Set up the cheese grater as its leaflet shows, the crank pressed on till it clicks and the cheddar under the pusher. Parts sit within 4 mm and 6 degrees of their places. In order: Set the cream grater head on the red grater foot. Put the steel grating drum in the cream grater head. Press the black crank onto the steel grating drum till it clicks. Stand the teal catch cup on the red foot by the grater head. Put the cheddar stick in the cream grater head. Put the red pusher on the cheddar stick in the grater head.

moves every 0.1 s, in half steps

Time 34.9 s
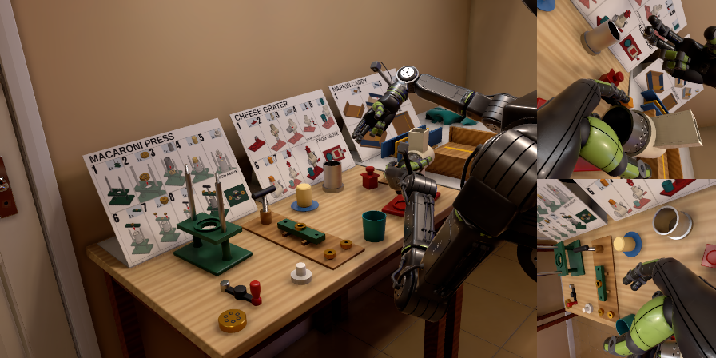C523 R560601578458514410444574538076t515501625i524593626m506592625r490540566l479539560e649597561 L587628563563498578573466440087t515504624i524403625m506402625r490459563l479461557e559647440

L507496507r500500502l500500502e500496512
L507498505r500501502e498494510
L507498505r500501502e500494510
L507496505r500501502e502496512
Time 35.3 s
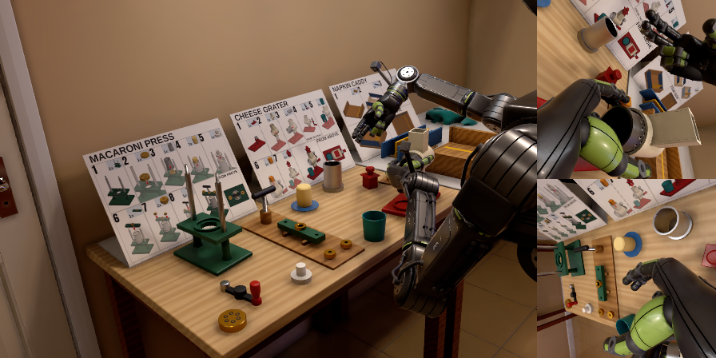C523 R560601578458514410444573538076t515501625i524593626m506592625r490540566l479539560e649597561 L589628565563498578573466440086t515504624i524403625m506402625r490459566l478462559e559646442

L507496507e500496512
L509496507e500494512
L509496505
L509496505r500500499
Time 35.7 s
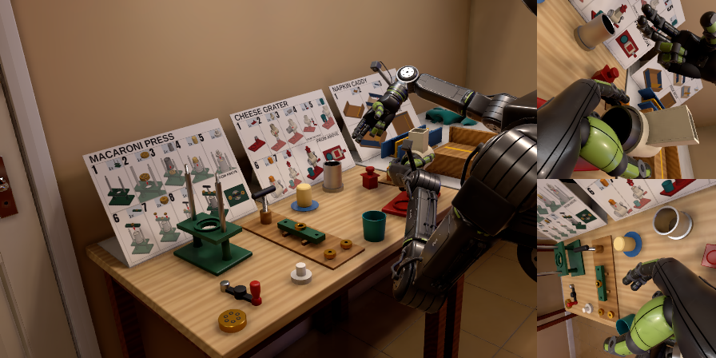C523 R560601578458514410444573538076t515501625i524593626m506592625r490540566l479539560e649597561 L590628566563498578573466440086t515504624i524403625m506402625r490460567l478461559e560645444

L507498505
hold
hold
R499490494505504493500t500501500m500498500 L492498487t500499500i500501500m500501500e485498494
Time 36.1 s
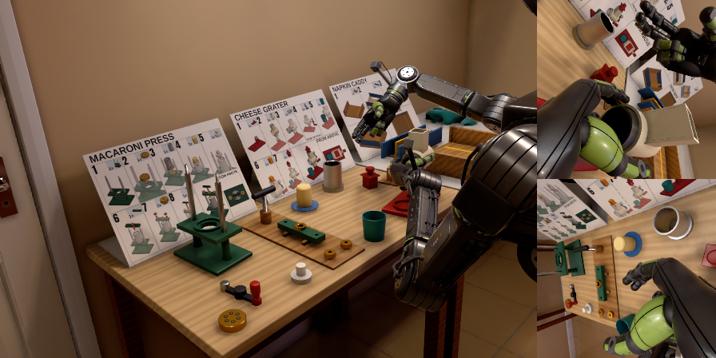C523 R559601578458514410444574538076t515501625i524593626m506592625r490540566l479539560e649597561 L591628567563498578573466440086t515504624i524403625m506403625r490460566l478461559e560645445

R498480490512506486500t500504500i500497500m500495500 L482498474
R496470486517508479500m500496500 L470498460
R496464484520510475500t500503500i500497500 L462494451
R493460483522510474500i500501500m500499500e497454509 L460484448
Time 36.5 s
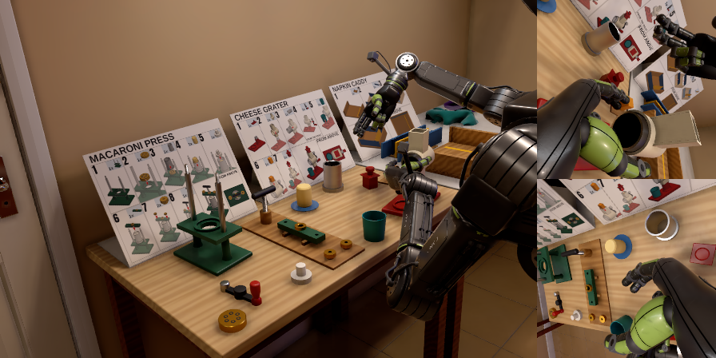C523 R559596576456530415457576549069t515505625i524590626m506588625r490540566l479539560e650592563 L585628560563498578573466441084t515503624i524404625m506403625r490460566l478461559e554646438

R493462481522510474500t501511500i500496500m500494499r500500498l500500498e489452508 L462468453
R493462481522510472500t500504500i500499500m500498500r499500500l501500500e486452502 L478442473
R493464483520510475500t500512499i499493500m500495499r500500498l500501498 L495422495500500502500e470472531
R496468486517508479500t500494500i500500499m500503501r500500501l500500501 L513414516e485468557
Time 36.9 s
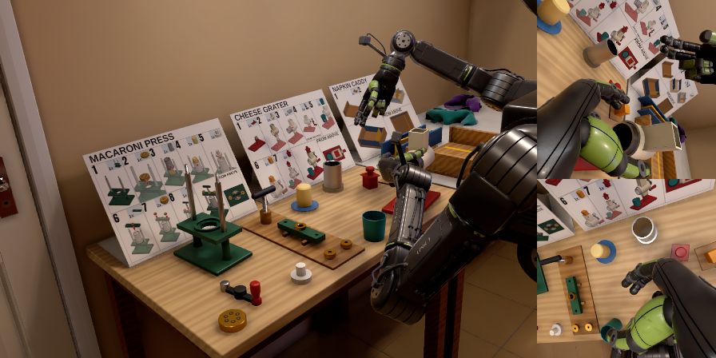C523 R557590573458552426476573564058t515512625i524587626m506584625r490540565l479539559e647582564 L580617554562498578573466441084t515503624i524404625m506403625r490460566l478461559e546643437

R496476488514506484500t500493500 L525420529e498468569
R499484492509504491500m500504500 L525440529e509474559
L517466522e510484539
R499498496 L508484511e507492519
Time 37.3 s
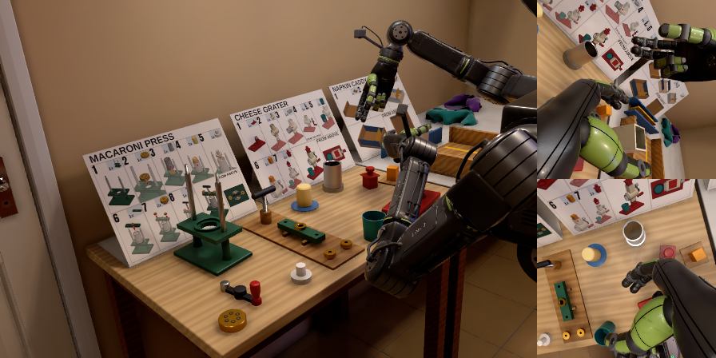C523 R557587572459560431484570570067t515506625i524588625m506588625r490540566l478539560e645578563 L585604561563498578573467441084t515503624i524404625m506403625r490460566l478461559e547638449

L502494502e503496506
L499496496e500498500
hold
hold
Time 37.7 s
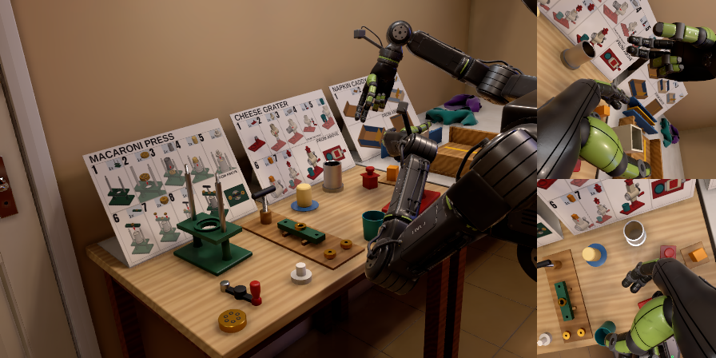C523 R557587572460560431484570569067t515506625i524588625m506588625r490540566l478539560e645578563 L585604561562498578573467441084t515503624i524404625m506403625r490460566l478461559e548637450

hold
B500502500
B499508500
B499516500
B498524499
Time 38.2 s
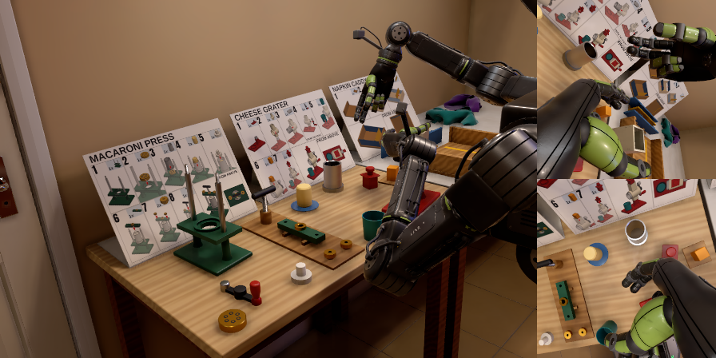C523 R555587570459559430484570569067t515506625i524588625m506588625r490540566l478539560e642578561 L583604559562499578573467441084t515503624i524404625m506403625r490460566l478461559e545637447

B498533499
B497541499
B497548499
B496553498
